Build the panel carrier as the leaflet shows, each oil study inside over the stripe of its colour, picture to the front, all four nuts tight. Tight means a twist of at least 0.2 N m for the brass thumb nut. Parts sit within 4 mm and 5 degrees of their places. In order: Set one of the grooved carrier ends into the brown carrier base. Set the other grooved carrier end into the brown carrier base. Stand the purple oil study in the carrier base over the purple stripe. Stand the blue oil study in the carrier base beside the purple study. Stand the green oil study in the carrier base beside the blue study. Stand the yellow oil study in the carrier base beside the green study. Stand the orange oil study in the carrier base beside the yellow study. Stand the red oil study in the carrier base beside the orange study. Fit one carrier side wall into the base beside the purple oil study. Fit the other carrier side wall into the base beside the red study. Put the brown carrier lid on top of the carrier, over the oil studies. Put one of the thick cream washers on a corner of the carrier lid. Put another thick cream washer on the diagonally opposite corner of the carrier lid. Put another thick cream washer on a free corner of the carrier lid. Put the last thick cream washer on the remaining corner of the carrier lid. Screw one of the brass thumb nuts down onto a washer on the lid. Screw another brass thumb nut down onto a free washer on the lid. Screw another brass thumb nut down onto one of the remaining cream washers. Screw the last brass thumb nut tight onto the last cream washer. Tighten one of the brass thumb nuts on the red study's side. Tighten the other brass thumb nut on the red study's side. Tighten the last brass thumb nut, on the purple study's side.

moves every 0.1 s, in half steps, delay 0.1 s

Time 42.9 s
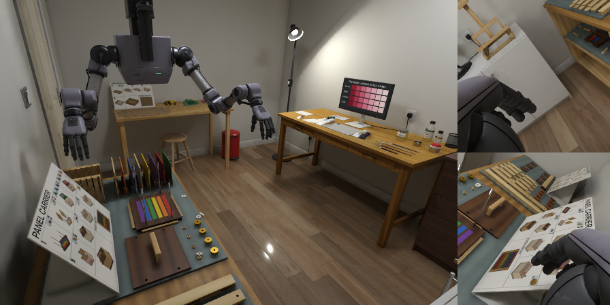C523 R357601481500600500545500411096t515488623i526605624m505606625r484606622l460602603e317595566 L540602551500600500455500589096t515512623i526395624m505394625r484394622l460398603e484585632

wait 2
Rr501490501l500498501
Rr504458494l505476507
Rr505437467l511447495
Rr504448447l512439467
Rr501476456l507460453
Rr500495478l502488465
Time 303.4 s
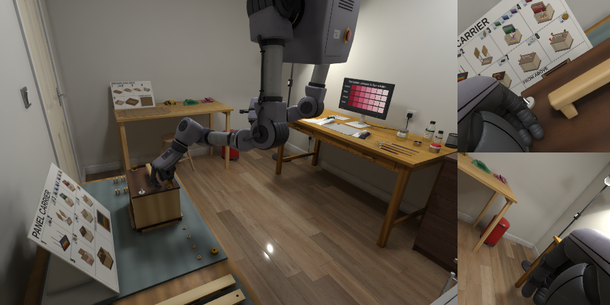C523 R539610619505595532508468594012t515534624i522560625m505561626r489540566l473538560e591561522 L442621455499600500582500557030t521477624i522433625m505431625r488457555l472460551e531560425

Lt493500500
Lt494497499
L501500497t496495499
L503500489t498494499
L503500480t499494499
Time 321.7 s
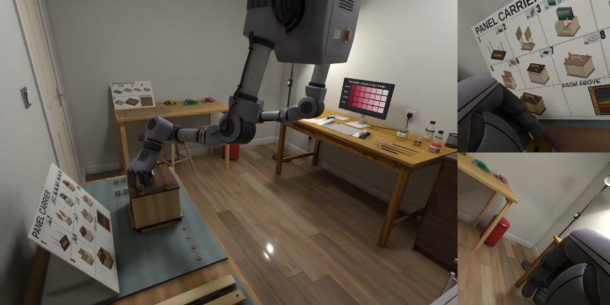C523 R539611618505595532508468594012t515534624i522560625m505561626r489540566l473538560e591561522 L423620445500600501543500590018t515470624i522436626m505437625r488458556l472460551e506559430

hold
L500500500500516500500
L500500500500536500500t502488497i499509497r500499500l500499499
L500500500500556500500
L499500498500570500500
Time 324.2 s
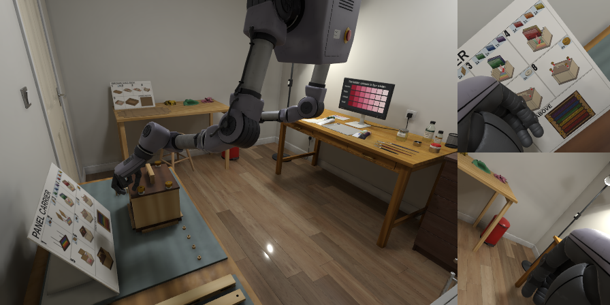C523 R539611618505595532508468594012t515534624i522560625m505561626r489540566l473538560e591561522 L413620443500600501592500539021t516468622i522431625m505433624r488457556l472459550e507554414

L521502509t499507501m500499500r500501501l500501501
L526502502t497508501
L524502489t496507501
L521502479t495507501
L516504471t493506501
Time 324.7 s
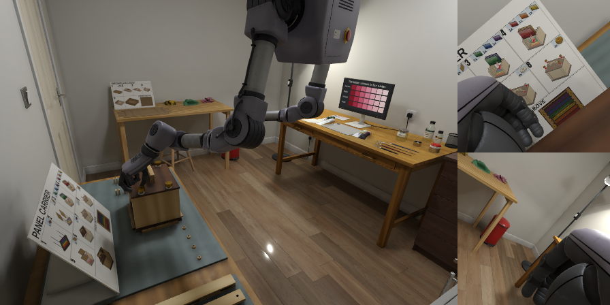C523 R539610619505595532508468594012t515534624i522560625m505561626r489540566l473538560e591561522 L418620446500600501592500540027t520473624i522431625m505432624r488458557l472460551e511555414

L507502467t492501500
L492500473t494497499
L482498480t497494499
L478498489t500495499
L476498497t502494499
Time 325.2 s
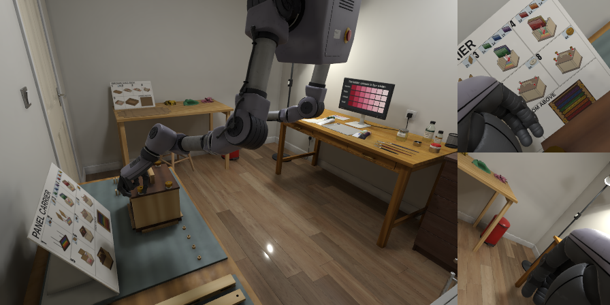C523 R539611618505595532508468594012t515534624i522560625m505561626r489540566l473538560e591561522 L419621439500600500592500540034t511481624i522431625m505432624r488458557l472460551e511553409

L477500508t503495499
L478500519t504495500
L486498528t506496500
L495500532t507499501
L508504530t507503501
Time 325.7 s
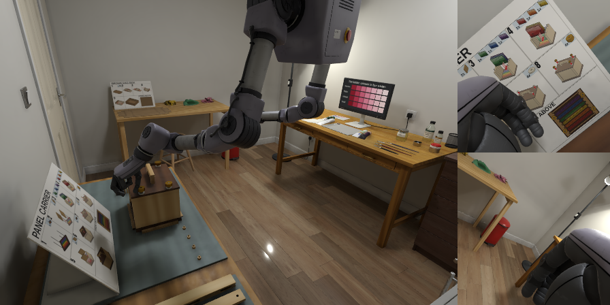C523 R538611618505595532508468594012t515534624i522560625m505561626r489540566l473538560e591561522 L413620441500600500592500539024t511470623i522431625m505432624r488458557l472460551e507553412

L519504522t505506502
L525504511t503507502
L529504502t500508502
L527504492t498509501
L524504482t496508501
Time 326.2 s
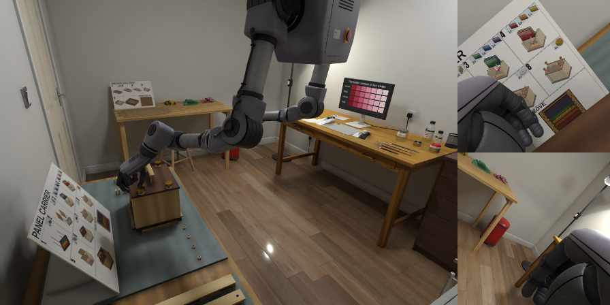C523 R539610618505595532508468594012t515534624i522560625m505561626r489540566l473538560e591561522 L417620446500600501592500539025t520471624i522431625m505432624r488458557l472460551e510555415

L515504473t495506500
L508502468
L495500471t493497499
L486500476t494493499
L478500485t496491499
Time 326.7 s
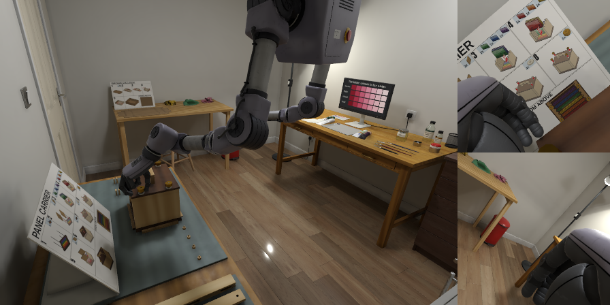C523 R539611618505595532508468594012t515534624i522560625m505561626r489540566l473538560e591561522 L420621440500600501592500540039t516485625i522431625m505432624r488458557l472460551e512553409

L475500496t499490499
L476498511t502492499
L481498520t504493499
L485498527t506494500
L495500532t507498500
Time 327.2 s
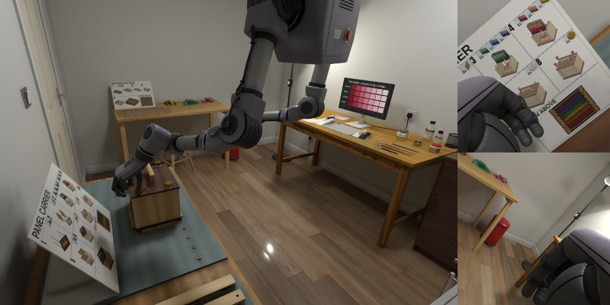C523 R539611618505595532508468594012t515534624i522560625m505561626r489540566l473538560e591561522 L414621439500600500592500539027t509473623i522431625m505432624r488458557l472460551e508553411

L509504529t507502501
L518504520t505505501
L524502510t502507502
L526502502t500508502
L526504490t498509502
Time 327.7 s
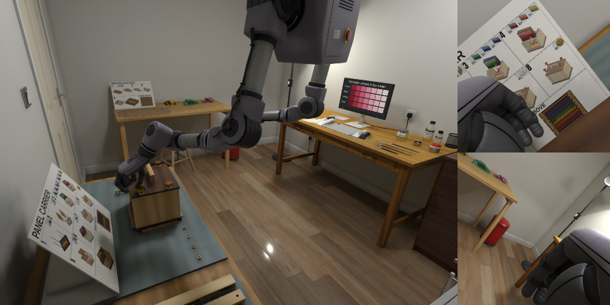C523 R538611618505595532508468594012t515534624i522560625m505561626r489540566l473538560e591561522 L416620446500600501592500539023t520469623i522431625m505432624r488458557l472460551e510555415

L523504480t496509501
L517504472t494508501
L508504466
L494500469t493498499
L484498479t494494499
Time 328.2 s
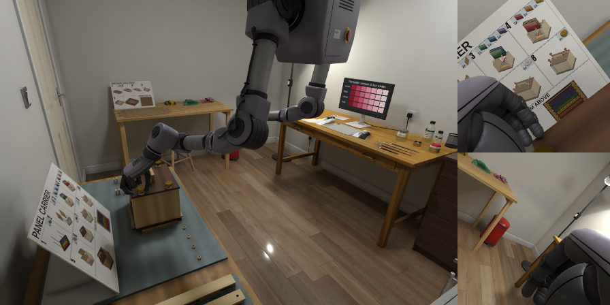C523 R539611618505595532508468594012t515534624i522560625m505561626r489540566l473538560e591561522 L420621441500600501592500540038t516484625i522431625m505432624r488458557l472460551e512553409

L478498489t497492499
L476500497t500492499
L475500509t502492499
L478498519t504493499
L487498526t505496500
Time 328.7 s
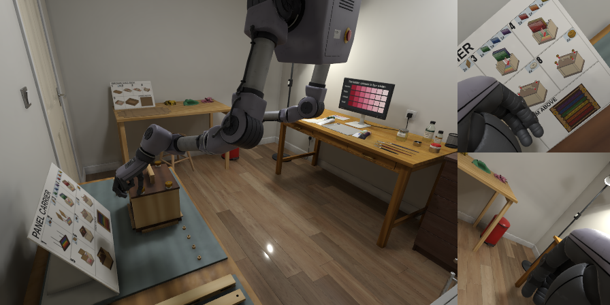C523 R539611618505595532508468594012t515534624i522560625m505561626r489540566l473538560e591561522 L415621439500600500592500539029t509475623i522431625m505432624r488458557l472460551e508553411

L494500531t507499500
L507502528t506503501
L519504522t505505501
L525504511t503507502
L529504502t501508502
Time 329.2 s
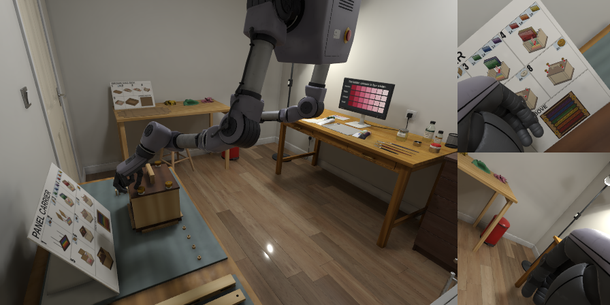C523 R538611618505595532508468594012t515534624i522560625m505561626r489540566l473538560e591561522 L415621446500600501592500539023t518469623i522431625m505432624r488458557l472460551e509555416

L526504490t498509502
L524504482t496509501
L516504484t494507501
hold
Lt494499500
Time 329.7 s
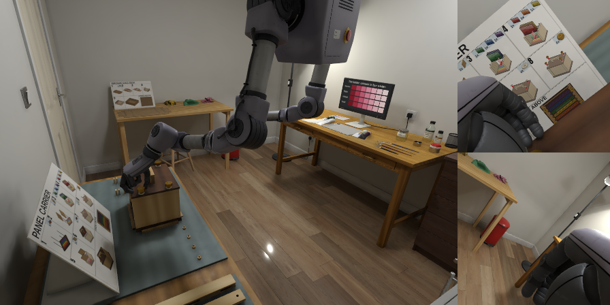C523 R539611618505595532508468594012t515534624i522560625m505561626r489540566l473538560e591561522 L420621444500600501592500540035t518481625i522431625m505432624r488458557l472460551e513555413

Lt495496499
L500500496t496494499
L499500487t498493499
L499500478t500492499
L493500474t501491499
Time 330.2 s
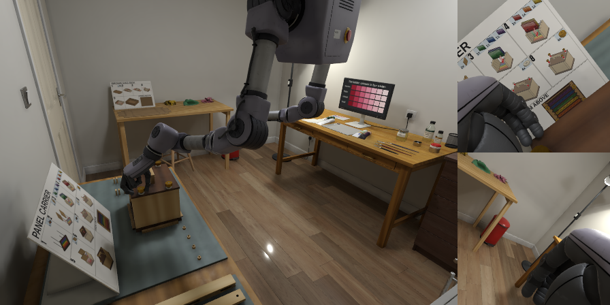C523 R539610618505595532508468594012t515534624i522560625m505561626r489540566l473538560e591561522 L420621442500600501592500540035t512482625i522431625m505432624r488458557l472460551e513554410

L485498481t502490498
L477498492
L475500500t504494499
L475498512
L481500520t504498500
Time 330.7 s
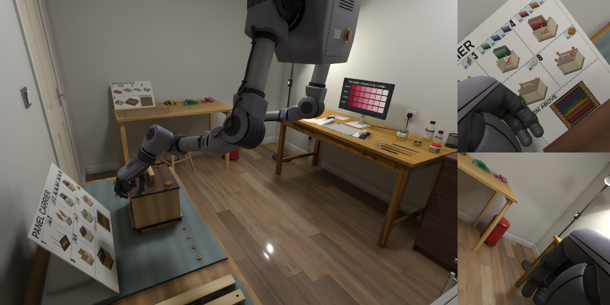C523 R539611618505595532508468594012t515534624i522560625m505561626r489540566l473538560e591561522 L416621438500600500592500539026t512472623i522431625m505432624r488458557l472460551e508553410

L488500527t505500500
L499502530t505503501
L508504527t504506502
L516502521t501506502
L522502511t499508502
